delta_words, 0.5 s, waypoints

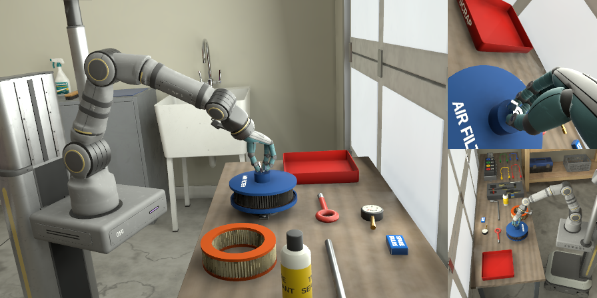R 72 369 1097, 0 100 0, 92 0 38, 8, tips 13 27 105, 18 47 105, 3 50 105. Base. Camera 495, -2 27 96, 100 8 0

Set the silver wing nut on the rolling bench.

R up 17 close 8t501509497i499494498m500497499 B500500500
